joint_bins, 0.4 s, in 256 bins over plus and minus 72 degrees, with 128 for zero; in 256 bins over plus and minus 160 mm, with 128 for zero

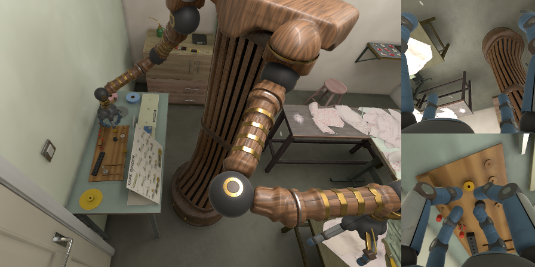R joints -72 -41 70 82 41 -71 -86, 404 -603 99, 0 1 -100, 23 97 1, 34, tips 0 -27 179, 26 0 179, 0 27 179, -26 0 179. L joints 15 83 87 125 -86 -97 20, 218 690 602, 0 0 -100, 94 -34 0, 195, tips 0 110 179, 110 0 179, 0 -110 179, -110 0 179. Torso joints 756. Base. Camera 734 451 1339, -48 -38 -79, -71 70 10

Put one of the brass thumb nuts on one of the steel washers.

124 128 126 120 130 136 115 44 128 128 128 128 128 128 128 128 128 128 128 128 128 128 128 128 128 128 128 255 128 128 128 128 128 128 128 128 128 128 128 128 128 128 128 128
